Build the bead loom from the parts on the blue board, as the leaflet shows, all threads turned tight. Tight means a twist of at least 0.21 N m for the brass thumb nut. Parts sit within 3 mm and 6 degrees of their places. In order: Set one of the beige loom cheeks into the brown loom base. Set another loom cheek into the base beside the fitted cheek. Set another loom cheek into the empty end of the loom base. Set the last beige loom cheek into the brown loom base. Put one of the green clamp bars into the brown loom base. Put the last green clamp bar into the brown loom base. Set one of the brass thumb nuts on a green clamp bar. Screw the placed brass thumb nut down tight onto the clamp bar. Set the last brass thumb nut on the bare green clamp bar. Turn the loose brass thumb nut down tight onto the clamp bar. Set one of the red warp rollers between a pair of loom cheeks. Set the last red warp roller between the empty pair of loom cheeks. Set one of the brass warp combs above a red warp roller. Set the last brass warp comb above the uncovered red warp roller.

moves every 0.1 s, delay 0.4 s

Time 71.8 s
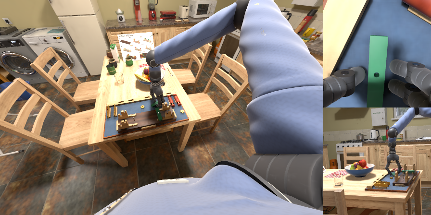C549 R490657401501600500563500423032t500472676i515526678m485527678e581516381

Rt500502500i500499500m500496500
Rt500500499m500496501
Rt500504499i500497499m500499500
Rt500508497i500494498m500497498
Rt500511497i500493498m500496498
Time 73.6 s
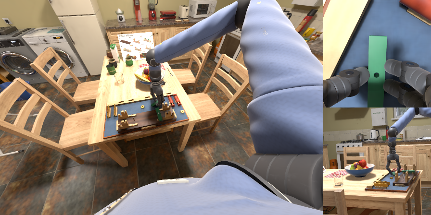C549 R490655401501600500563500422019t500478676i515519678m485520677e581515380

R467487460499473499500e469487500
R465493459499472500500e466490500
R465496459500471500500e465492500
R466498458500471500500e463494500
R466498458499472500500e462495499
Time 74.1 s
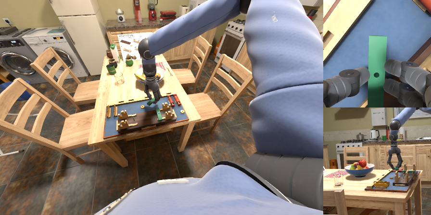C549 R481640391501600501580500441019t500478676i515519678m485520677e575503378

R466499459499473500500e461495498
R469500463499475500500
R476502471500481500500
R484504480500487501500
R492502490
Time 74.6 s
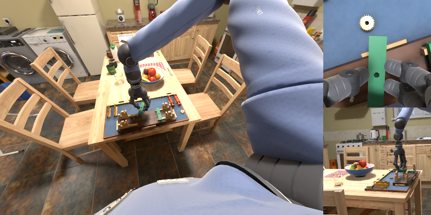C549 R463638369501600501600499490019t500478676i515519678m485520677e554497377

R498500497499498500500
hold
hold
R499501498501501501500
R499503498502501501500
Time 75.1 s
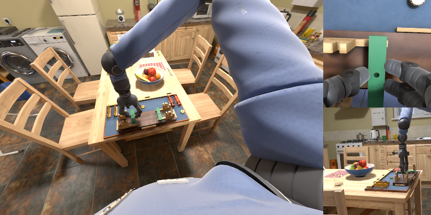C549 R452640356501600502598499521019t500478676i515519678m485520677e541496376

R500504499
R500504499
R499505499
R499507499
R499510499
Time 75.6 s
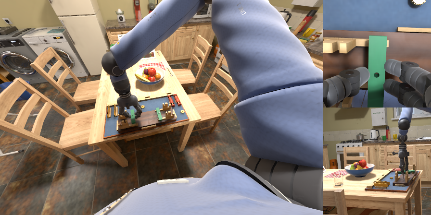C549 R452641356500600502598500521019t500478676i515519678m485520677e541497377

R499511499
R499510499
R500508499
R500504499
hold
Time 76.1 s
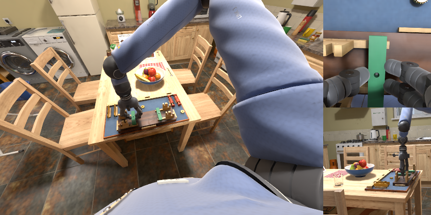C549 R452645356500600502598500521019t500478676i515519678m485520677e539500378

hold
Rt500508497i500492497m500494498
Rt500503499i500497499m500498499
Rt500499500i500501500m500501500
Rt500498500i500502500m500502500
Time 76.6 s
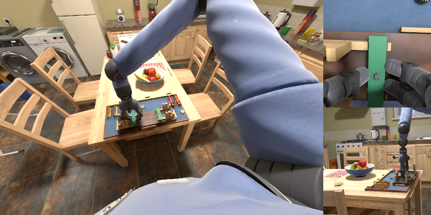C549 R452649356500600503598500521020t500477676i515519678m485520677e538503379

Rt500497500i500503500m500503500
Rt500496500i500504500m500504500
Rt500495500i500507500m500505500
Rt500497500i500505500
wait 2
R499497499t500501500i500499500
R499486500e502489496
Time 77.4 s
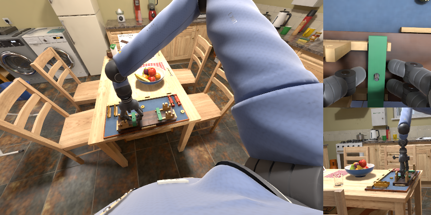C549 R452649356500600502598500521032t500472677i515526678m485526678e538503379

R501473504500499499500
R505468519500496499500
R509472537499494500500
R513483550499492500500
R514496555499491500500e522500501
R513511552499491500500e513509504
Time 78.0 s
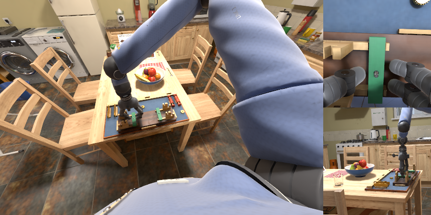C549 R452644357500600503598499521032t500472677i515526678m485527678e540498377

R510522544500492500500
R507528528500495500500
R503527513
R501517503
R500505499
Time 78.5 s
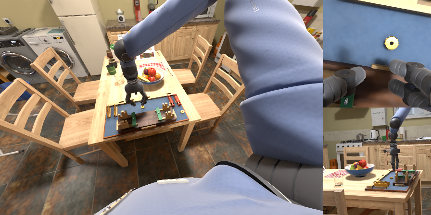C549 R459638382500600500593500536032t500472677i515526678m485527678e552495376

R499499498501500500500
hold
R499500499
R500504499
R500509499501499499500
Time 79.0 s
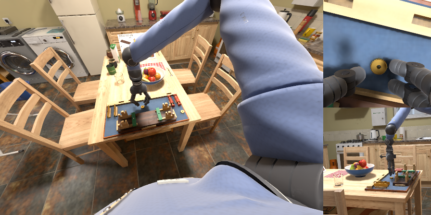C549 R461649390500600500592500540032t500472677i515526678m485527678e552502379

R500514499
R499515499
R500513499
R500509499
R500505498
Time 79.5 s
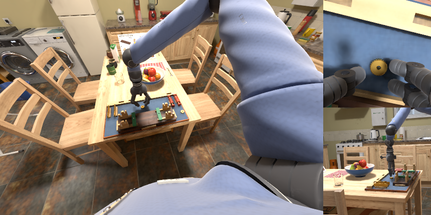C549 R461651391500600501592500540032t500472677i515526678m485527678e551504380

R499502498
hold
R500500499
R500500499t500504501i500495500m500496501
hold
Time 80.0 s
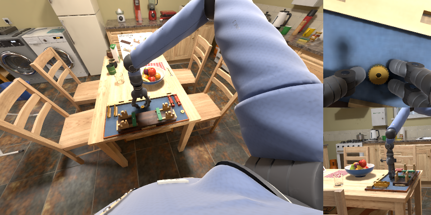C549 R461658391501600501591499541032t500472676i515526678m485527678e549508381

Rt500505500i500495500m500496500
Rt500506500i500495500m500494500
Rt500507500i500494500m500494500
Rt500507499i500494500m500495500
Rt500503499i500499500m500499500
Rt500506498i500498499m500497499
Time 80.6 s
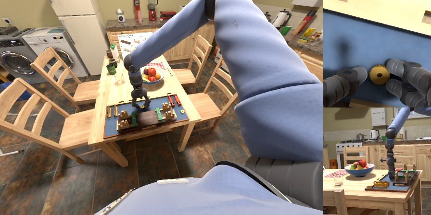C549 R461657391500600501591500541026t500475677i515522678m485524678e550508382

Rt500509497i500495498m500495498
Rt500510497m500494498
Ri500494498
hold
hold
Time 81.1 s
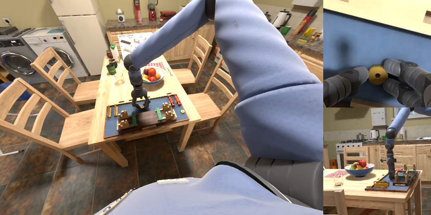C549 R461657391500600501591500541021t500476678i515519679m485520679e550508382

hold
hold
R500495499e496495498
R500488499t500510497m500494498
R499476497i500493498
R498468492500499500500
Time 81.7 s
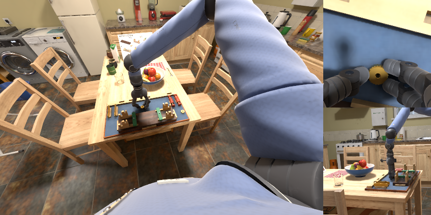C549 R461657391500600501591500541019t500477677i515518678m485519678e550508382

R494464481500498500500
R490467467500496500500
R487477457500495500500
R485489451500494500500e483490495
R486496451500494499500e479494496
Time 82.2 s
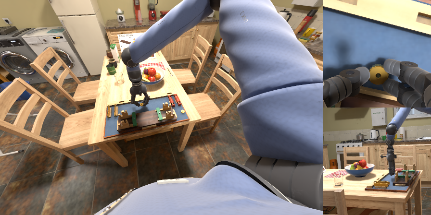C549 R461647388500600501591500541018t500478677i515518679m485519678e551501379

R486499453500495500500e479498497
R490503463499496500500
R493504475499497500500
R496503487
hold
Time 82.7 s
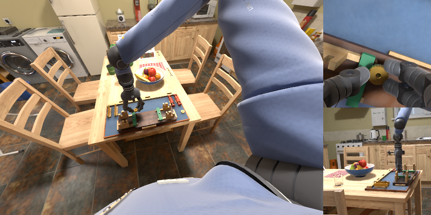C549 R454639365500600502587499550018t500478677i515518679m485519678e545493375

hold
hold
R501500499
R501502499
R501502499500501501500
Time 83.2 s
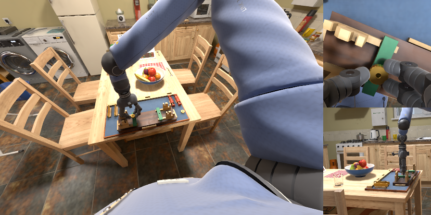C549 R451641356500600501585499553018t500478677i515518679m485519678e539494375

R500501499
R500502499500500500500
R499504499
R499504499
R499503499500501500500
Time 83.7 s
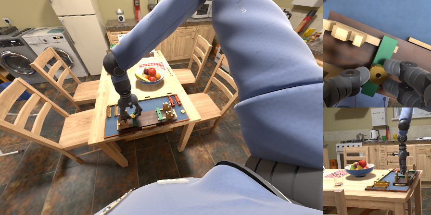C549 R452642356499600501585500552018t500478677i515518679m485519678e540495376

R500502499500509500500
R500500499500517500500
R499500499500520500500
R499500499500519500500e501505502
R500500499500513500500
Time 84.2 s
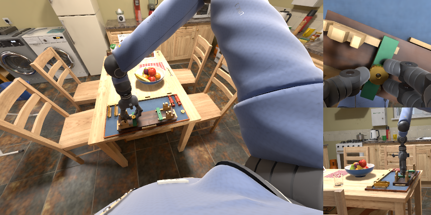C549 R452644356499600501586500551018t500478677i515518679m485519678e540496376

hold
hold
Rt500506498i500494498m500495498
Rt500502499i500498499m500498499
Rt500499500i500501500m500501500
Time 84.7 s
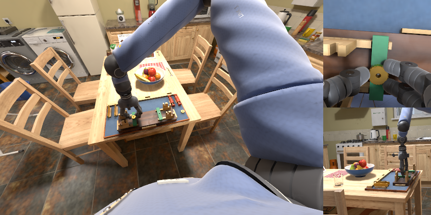C549 R452644357499600501597501524018t500478677i515518679m485519678e541498377

Rt500498500i500502500m500502500
Rt500497500i500504500m500504500
Rt500496500i500505500m500505500
R499499499t500489500i500513500m500511500
Rt500483499i500519500m500518500
Rt500478499i500524499m500523500
Rt500483500i500519500m500519500
Rt500490500
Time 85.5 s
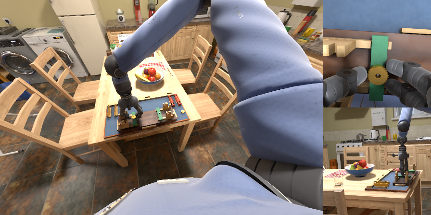C549 R452644356499600501597501524028t500473677i515523679m485524678e541499377

Ri500505500
hold
hold
R501499499
R507500500
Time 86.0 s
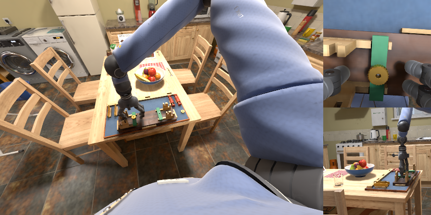C549 R452644356499600501597501524078t500449677i515549679m485549678e541499377

R514501502
R519501504
R520500505499500500500
R513499510
R505499516
R506500517t500506500
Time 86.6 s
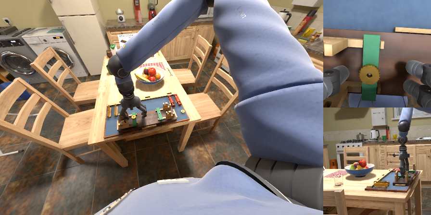C549 R456645357499600501597501524080t500448677i515550678m485550678e544499378

R511500512
R515499505t500508500e512498499
R516499497e511497499
R514499487t500509499
R511499479
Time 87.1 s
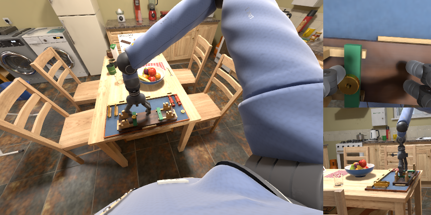C549 R462645364499600500597501524085t500443677i515550678m485550678e552500379

R505499474
R499499476t500495501
R492500480t500493501
R487500486t500491501
R483500494t500490501
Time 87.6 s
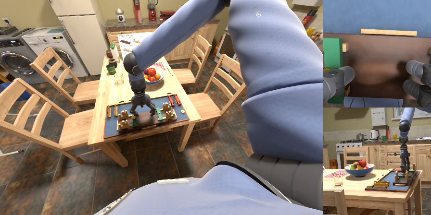C549 R469645360499600500598501522071t500457676i515550678m485550678e558499378

R482499501t500490501
R484499509t500492500
R487499515t500495500e494501500
R493499519
R499498519t500502500
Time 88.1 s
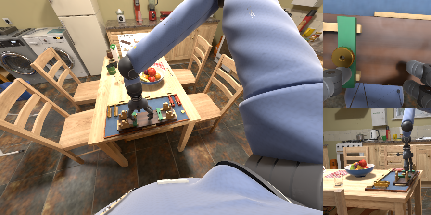C549 R465645354499600500597501524078t500449677i515550678m485550678e553499378

R505499516t500504500
R510499512t500506500
R514499504t500507500
R516499496t500509500
R515499488t500509500
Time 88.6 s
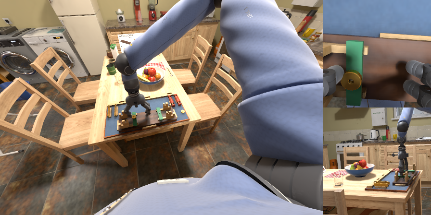C549 R461645363499600499597501524087t500441677i515550678m485550678e551499378

R513499480t500510500
R507500474e498498499
R500501471t500499500
R491499478t500495500
R486500486t500493500
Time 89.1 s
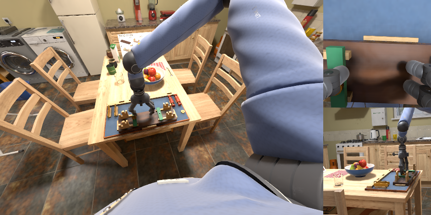C549 R468645364498600500598502521078t500450676i515550678m485550678e558499378

R484500495t500492500
R483500501t500491501
R484499509t500492501
R487499515t500494500
R493499520
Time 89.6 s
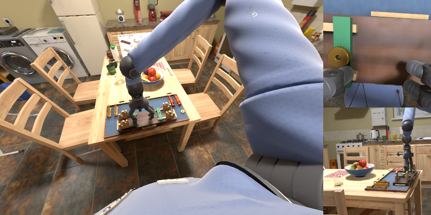C549 R466645354499600500597501523073t500455676i515550678m485550678e554498378

R499499520t500502500
R505499517t500505500
R511499512t500507500e512500500
R514499504t500508500e513497499
R516499496t500509500
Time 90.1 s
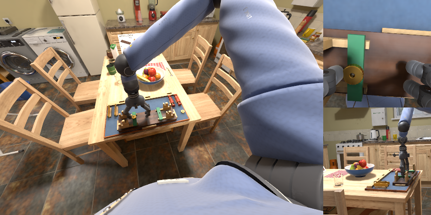C549 R461645361499600499597501524087t500441676i515550678m485550678e550500379

R514499488t500509500
R512499480t500508500
R506499474
R499499474t500497501
R492500479t500494501
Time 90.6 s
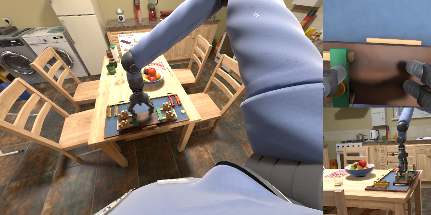C549 R467645365499600500598501522081t500447676i515550678m485550678e556498378

R487500485t500493501
R484499494t500492500
R482499501t500491500
R483499509t500492500e489501500
R487499516t500494500
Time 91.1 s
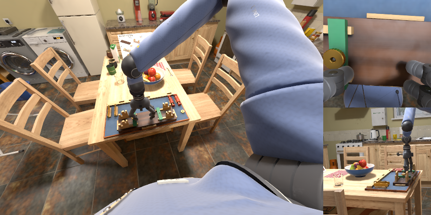C549 R468645355499600500597501523073t500455677i515550678m485550678e556498378

R493499520
R499499520t500502500
R506499517t500505500
R511499511t500506500
R514499504t500508500
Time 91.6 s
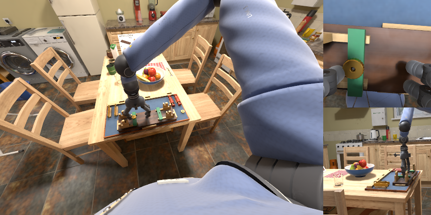C549 R461645359499600499597501524086t500442677i515550678m485550678e550499378

R516499496t500509500
R515499488t500509500
R512499479t500508500e505498499
R506500474
R498499475t500497501
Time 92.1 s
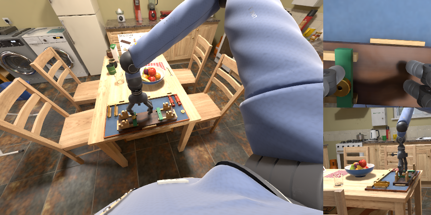C549 R465645365499600500597501523085t500443677i515550678m485550678e555499378

R492499479t500494501
R487500485t500492501
R484500494t500490500
R482500501t500490500
R483499509t500491500
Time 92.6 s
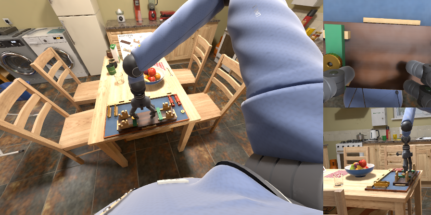C549 R469645356499600500597501523071t500457676i515550678m485550678e557498378

R486499514
R488498510e493500500
R490499502t500502500
R493498497t500503500
R497499497t500504500
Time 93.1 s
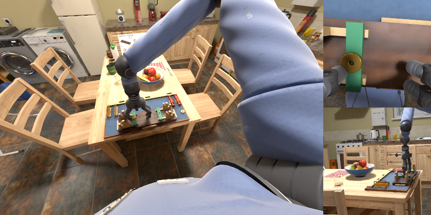C549 R462645356499600500597501524084t500444677i515550678m485550678e550499378

hold
hold
R504499501t500501500
R507499504501501500500t500501500
R506499511
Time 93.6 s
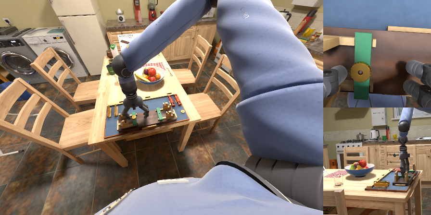C549 R458645358499600500597501524082t500446677i515550678m485550678e547499378

R504499517t500503500
R507499517500500499500t500506500
R512500512t500507500
R516500503t500508500
R517499496
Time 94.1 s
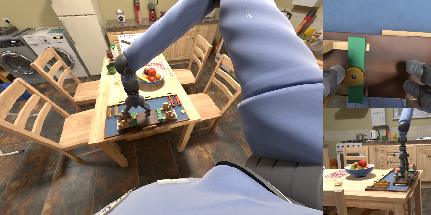C549 R460645361499600500597501523085t500443677i515550678m485550678e550499378

R514499496t500507500e511498499
R509499499
hold
R500499500t500497500
hold
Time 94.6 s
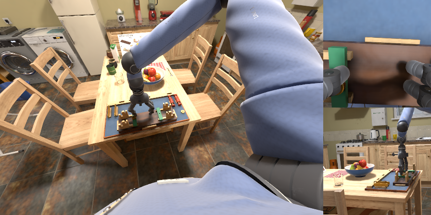C549 R467645365499600500598501522078t500450677i515550678m485550678e556499378

Rt500496500
R500498499
R500492499
R497487498t500504500i500496500m500496500
R487489492500498500500t500512500i500488500m500488500
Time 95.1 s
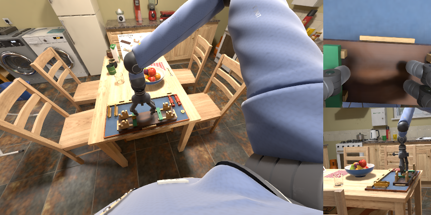C549 R469645365500600500597500523078t500450677i515550678m485550678e558498378

R477494487500495499500t500512500i500488500m500488500
R472498485501492498500t500512500i500488500m500488500
R472498485501489498500t500512500i500488500m500488500e463495496
R475498486501486498500t500512500i500487500m500487500
R480499488501484497500t500504499i500497499m500497499
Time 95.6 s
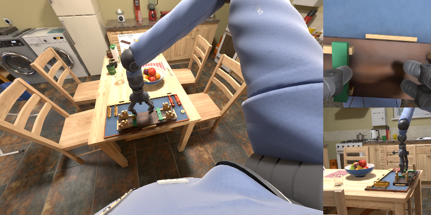C549 R465642363499600500597500525066t500455677i515544678m485543678e557496377

R487503491501484497500t500512497i500491498m500491498
R492506495501486498500t500502500i500497500m500497500
R496508497501491499500t500506499i500495499m500495499
R499508498t500497502i500500501m500500501
R500505499t500498501
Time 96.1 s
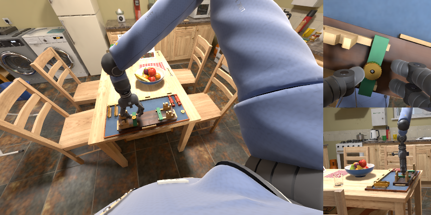C549 R453642357504600502588495548036t500471676i515529678m485529678e538493375

R499502499t500502501i500498501m500498501
Rt500505500i500495500m500495500
Rt500505500i500499500m500495500
Rt500501500m500495500
Rt500504498i500495498m500497499
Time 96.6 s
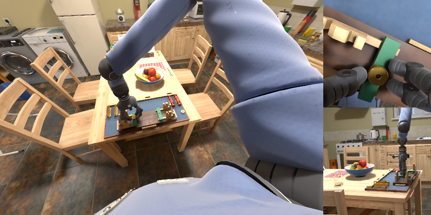C549 R452646356505600504582494557029t500474677i515525678m485525678e532495375

R500499499t500513495i500487496m500490496
Rt500522490i500481493m500484493
Rt500524489i500479492m500483493
R499498499500502500500i500479492
R499498500500513500500t500523490
R499498501500526500500i500479492e505508504
R499498501500532500500m500486495
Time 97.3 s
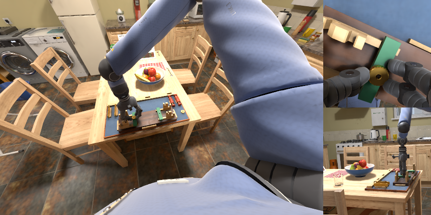C549 R452646356505600504582493556021t500479676i515524678m485519677e532495375

R499498501500533500500i500483494
R499498500500529500500t500519491i500487495m500487495
R500498500500524500500t500515494i500491497m500490496
R500499498500516500500t500517493i500491496m500485494e504505503
R500498498501509500500t500514495i500492497m500489496
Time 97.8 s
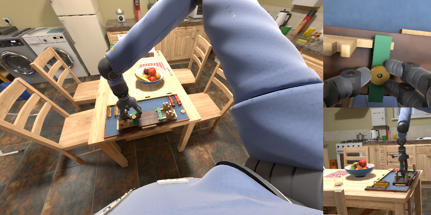C549 R452646357507600501597493522017t500480676i515520677m485518677e533498376

R500498498501505500500t500505498i500497499m500496499
Rt500499500i500501500m500501500
Rt500498500i500502500m500502500
R499499498t500498500i500503500m500503500
hold
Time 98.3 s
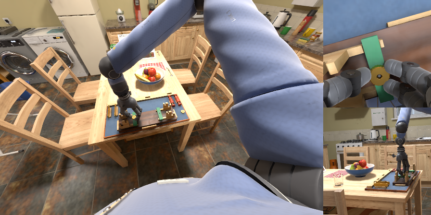C549 R452646357506600499599494490017t500480676i515519677m485520677e535501378

hold
hold
R500499499500496500500
R500499498500480500500
R499499498500463500500t500499500
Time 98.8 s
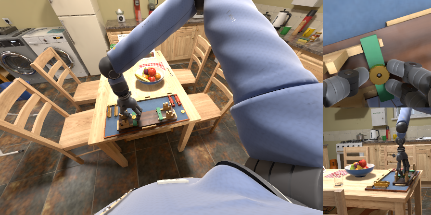C549 R452646357506600499599494489024t500477676i515523678m485523677e535501378

R499499497500459500500t500499500e492487493
R500498497500464500500t500499500i500501500
R500498498500474500500t500499500m500501500
R500499499500484500500t500503501i500497501m500497501
R500499499500492500500
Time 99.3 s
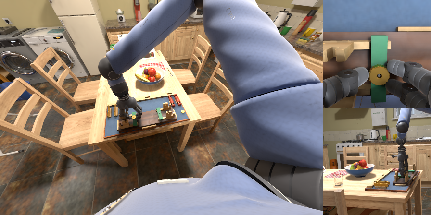C549 R452646357506600502597494525025t500476676i515523678m485524678e534499377

Rt500504500i500496500m500496500
Rt500499500i500494500m500494500
R499500499t500499500i500499500m500494500
Rt500506498i500496498m500497498
Rt500516495i500489496m500490496
